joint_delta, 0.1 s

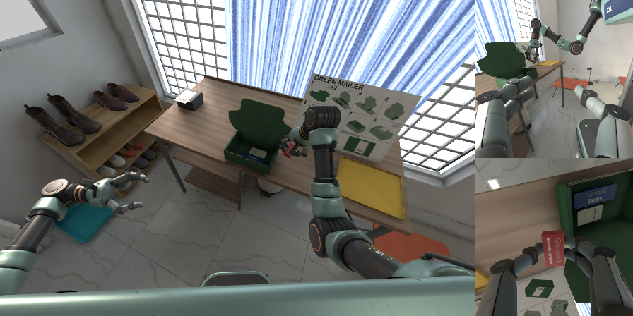R joints 25 3 102 8 -109 -50, 578 -230 897, 31 9 -95, 56 79 25, 27, tips 0 -23 145, 12 21 146, -12 22 146. L joints -4 47 81 135 -95 -18, 396 297 930, 2 -100 -4, -99 -1 -14, 66, tips 0 42 146, 12 -41 146, -12 -41 147. Torso joints 681. Base. Head -2 52. Camera 128 -1 1435, 61 -2 -79, -3 -100 0

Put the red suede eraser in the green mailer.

R586397356383497453485t500509497i500493498m500494498 L500500500500500500501t500500500i500500500m500500500 B500500500 E500501
